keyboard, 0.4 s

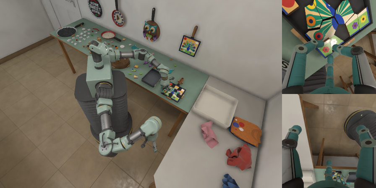R 99 924 310, 0 100 0, -47 0 88, 142, tips 0 -82 147, 71 41 147, -71 41 147. L 302 1084 864, 21 96 -17, 75 -27 -61, 33, tips 0 18 143, 26 -8 146, -27 -10 146. Base. Camera 1128, 4 80 60, 100 -5 0

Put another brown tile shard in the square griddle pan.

L> d1 s1 i3 q1 j8 x15
